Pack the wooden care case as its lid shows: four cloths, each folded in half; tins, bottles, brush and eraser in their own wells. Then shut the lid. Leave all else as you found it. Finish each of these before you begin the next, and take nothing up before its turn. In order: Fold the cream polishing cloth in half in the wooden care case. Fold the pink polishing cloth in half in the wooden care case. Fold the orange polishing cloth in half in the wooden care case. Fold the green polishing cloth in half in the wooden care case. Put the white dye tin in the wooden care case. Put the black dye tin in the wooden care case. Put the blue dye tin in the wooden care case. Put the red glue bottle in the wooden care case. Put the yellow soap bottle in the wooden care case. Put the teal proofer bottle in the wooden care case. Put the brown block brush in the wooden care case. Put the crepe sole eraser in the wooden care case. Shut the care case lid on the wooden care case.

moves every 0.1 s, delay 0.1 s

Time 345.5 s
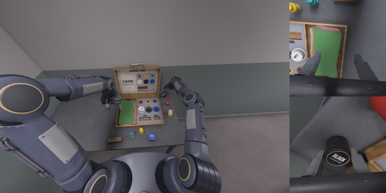C549 R549688422472594519443500418050e570610335 L448639343499600501400499495069e430537279 E497549

R501484498
R501481498
R501477498
R500476496
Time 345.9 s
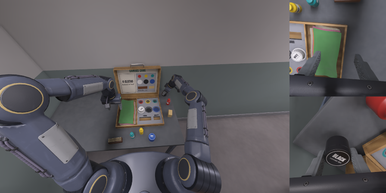C549 R549682421472594520443500418050e571606334 L448639342499600501400499495069e430537279 E497549

R499474492
R498473487e512476492
R497474479e517470488
R494475471e519463482
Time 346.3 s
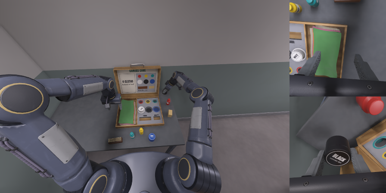C549 R549672418472594520443500418050e574597332 L448639342499600500400499495069e430537279 E497549

R491482466
R488491465
R481496466
R473499466
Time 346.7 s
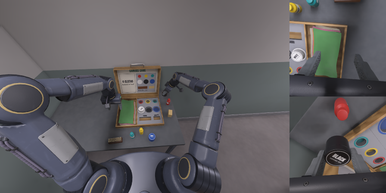C549 R545666405472594520443501418050e581582324 L448639343499600501400499495069e430537279 E497549

R467499467
R465499468
R466500470
R464502471
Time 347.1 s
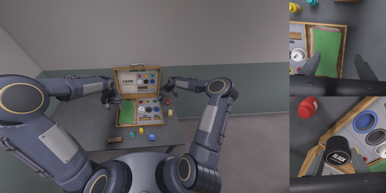C549 R532666391472594520443500418050e579572320 L448639343499600500400499495069e430537279 E497549

R464506472
R463509473
R467512477
R470513480
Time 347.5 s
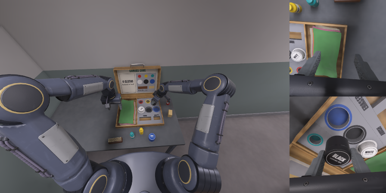C549 R517669380472594520443500418050e572567319 L448639343499600501400499495069e430538279 E497549

R479514485
R486514488
R492514492
R495512494
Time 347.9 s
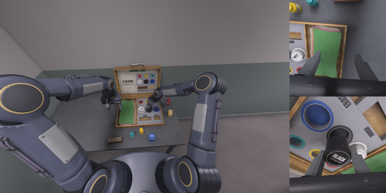C549 R509675375472594519443500418050e565566321 L448639343499600501400499495069e430538279 E497549

R497511496
R499508498
hold
R500500499
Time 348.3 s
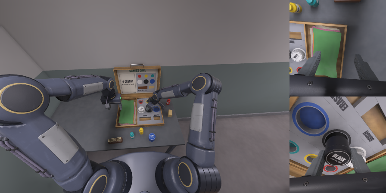C549 R507680374472594519443500418050e562568323 L448639343499600501400499495069e430537279 E497549

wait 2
R501500499
R502501499
R502502499
R501504499
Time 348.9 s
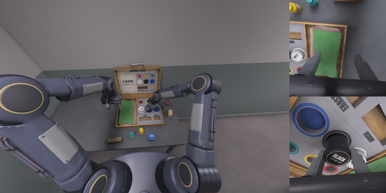C549 R508680374472594519443500418050e562569323 L448639343499600501400499495069e430537279 E497549

R500505499
R500505499
R500504499
R500505499
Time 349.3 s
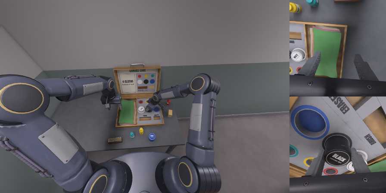C549 R508683374472594519443500418050e562570324 L448639343499600501400499495069e430537279 E497549

R500505500
R500505500
R501505499
R501505499
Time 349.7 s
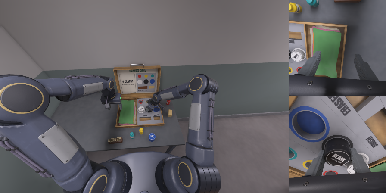C549 R508685374472594519443500418050e561571325 L448639343499600501400499495069e430537279 E497549

R500503499
hold
hold
R500499499
hold
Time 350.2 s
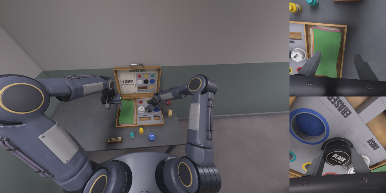C549 R508686374472594519443500418050e561572326 L448639343499600501400499495069e430537279 E497549

hold
hold
R500499499500500500511
hold
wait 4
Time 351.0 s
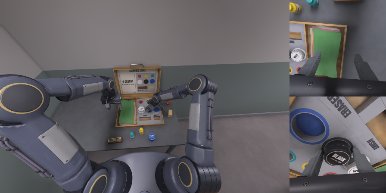C549 R508686374472594519443500418061e561572326 L448639343499600501400499495069e430537279 E497549

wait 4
R501500500
hold
hold
hold
R500496499
R500493499
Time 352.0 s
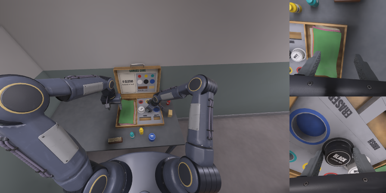C549 R508686374472594519443500418061e561572326 L448639343499600501400499495069e430537279 E497549

R500487498
R501482497
R503477496
R505474492499499499503
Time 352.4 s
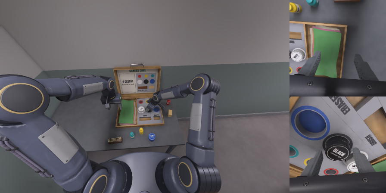C549 R508682374472594520443500418061e562569324 L448639343499600501400499495069e430537279 E497549

R508471481497498496500
R510471469495497493505
R510476460495497492500
R509485457494496491500
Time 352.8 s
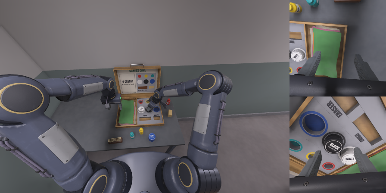C549 R511670366476596515445500416066e564560316 L448639343499600500400499495069e430538279 E497549

R506493455494496491500
R503498452495496491500
R501500450495496492500
R499499449495496492503
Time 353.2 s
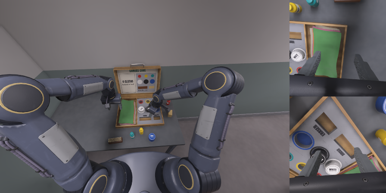C549 R514666348488599507450500413066e561551308 L448639343499600500400499495069e430538279 E497549

R499499450496497493500
R499499453497497494500
R499500460497498496500
R499501467498499497500
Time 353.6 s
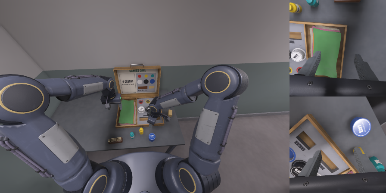C549 R514666328498600502454500411070e556545302 L448639343499600500400499495069e430538279 E497549

R499505472
R498510476
R498515481
R499517485
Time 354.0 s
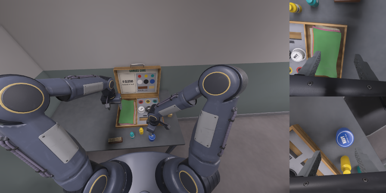C549 R513668316500600500455500411069e551544300 L448639343499600501400499495069e430538279 E497549

R500514489
R500510493
R500505497
hold
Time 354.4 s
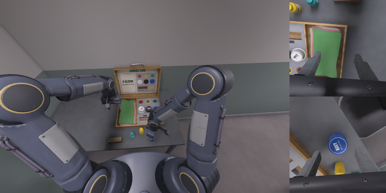C549 R513674311500600500455500411069e545545302 L448639343499600501400499495069e431538279 E497549

hold
R500503499
R500506499
R500511499
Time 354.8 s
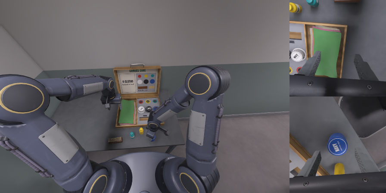C549 R512676311500600500455500411069e544546303 L448639343499600501400499495069e430538279 E497549

R500514499500500500497
R500516499
R501517500
R501517500501500501500
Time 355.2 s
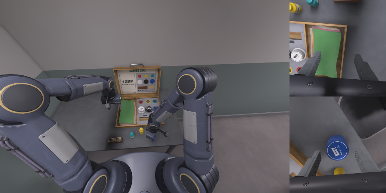C549 R512682311500600499455500411069e538549306 L448639343499600501400499495069e430538279 E497549

R500515499
R500511498
R500508499
hold
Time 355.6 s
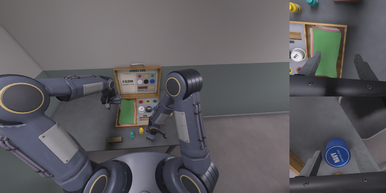C549 R513688311500600500455500411066e530553309 L448639343499600501400499495069e431538279 E497549

hold
hold
R501500499500500500494
hold
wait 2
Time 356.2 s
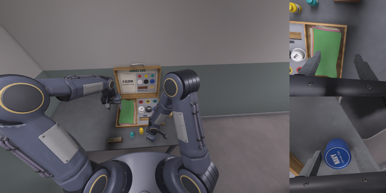C549 R513689311500600500455500411066e529554309 L448639343499600501400500495069e431538279 E497549

R500499499500500500494
hold
R501500499500500500494
R501500499
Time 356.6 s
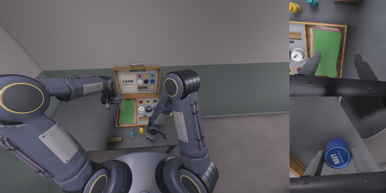C549 R513689311500600500455500411054e529553309 L448639343499600501400500495069e431538279 E497549

R501500499500500500494
hold
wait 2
R501495499
R501489499
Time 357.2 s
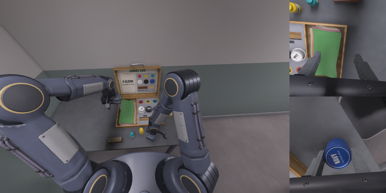C549 R513689311500600500455500411051e529553309 L448639343499600501400500495069e431538279 E497549

R500483500e524491496
R500480500e527490495
R501478501e528489492
R501479503500499500500e526490492
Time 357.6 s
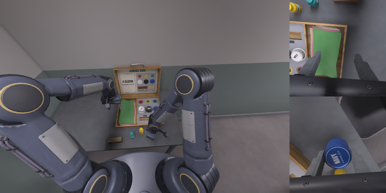C549 R513682312500600500455500411051e537550307 L448639343500600501400500495069e430538279 E497549

R503481511500498500500e527495495
R506483522500497500500e529499499
R510487534500496500500e530504504
R512490542500495500500e527508508
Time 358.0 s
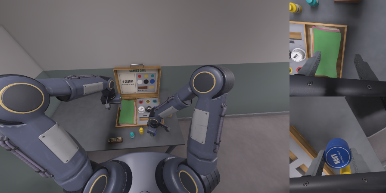C549 R514674318500600500458500409051e549547305 L448639343500600501400500495069e430538279 E497549

R512494544500495500500e521511511
R510498543501495500500e515513513
R509500544501495500500
R509500544501495500500
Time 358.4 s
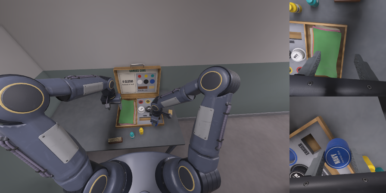C549 R519672337500600500465500406051e558551309 L448639343499600501400500495069e430538279 E497549

R509501546500495500500
R509501545500496500500
R508501543501496500500
R507501538501496500500
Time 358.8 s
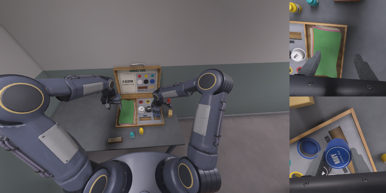C549 R523673356500600499471499404051e562559316 L448639343499600501400499495069e430538279 E497549

R506502533
R505503527501498500500
R504505521
R503507516
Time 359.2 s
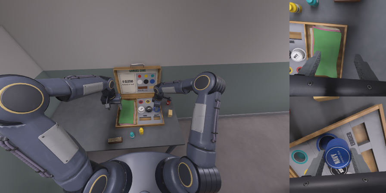C549 R525674369500600500475500403051e563566321 L448639343499600501400499495069e430538279 E497549

R502510512
R501512508
R500511504
R500507502
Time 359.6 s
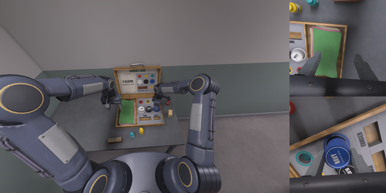C549 R526679374500600500475500403051e562571324 L448639343499600501400499495069e430537279 E497549

R500503500
hold
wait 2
R500500499
R500501499500501500500
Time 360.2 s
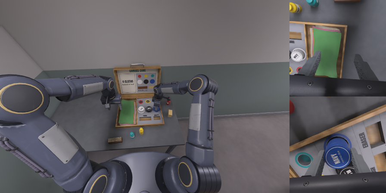C549 R526680375500600500475500403051e562572325 L448639343499600501400499495069e430538279 E497549

R500502500
R500503500
R500505499
R500505498
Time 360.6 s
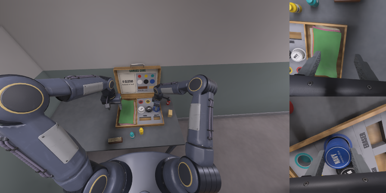C549 R526682375500600500474500403051e561573326 L448639343499600501400499495069e430538279 E497549

R500505499
R500505499
R501505499
R501505499
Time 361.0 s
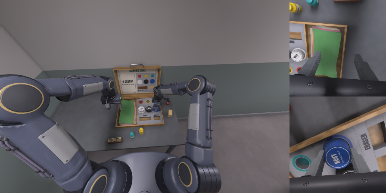C549 R525684375500600500474500403051e561574327 L448639343499600501400499495069e430538279 E497549

R500505499
R500505499
R500503499
R500499499
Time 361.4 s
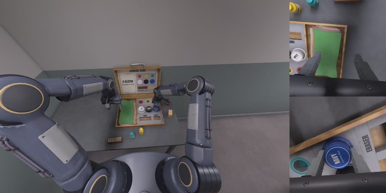C549 R526687375500600500474500403051e561576328 L448639343499600501400499495069e430538279 E497549

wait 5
R500499499500500500510
hold
hold
hold
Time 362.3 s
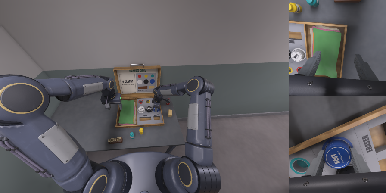C549 R526687375500600500474500403051e561576328 L448639343499600501400499495069e430538279 E497549

hold
hold
R500495499
R500490499
R500485499
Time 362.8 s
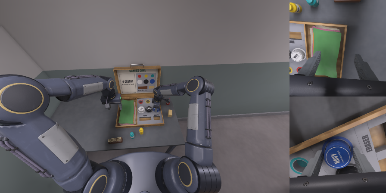C549 R526686375500600500474500403061e561575327 L448639343499600501400499495069e430538279 E497549

R500482499
R500479499
R501478500
R505479502499504500500
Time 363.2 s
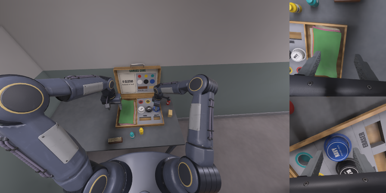C549 R526679375500600500474500403061e562571325 L448639343499600501400499495069e430538279 E497549

R511480504499508499500
R517481507500513499500
R521482509500516500497
R524485511500518500500
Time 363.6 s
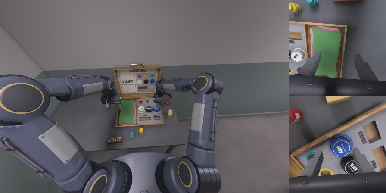C549 R530671377501600500464500407061e563567322 L448639343499600501400499495069e430538279 E497549

R524488512500519500500
R522493511501517500500
R520497511501516500500
R519499511500515500500
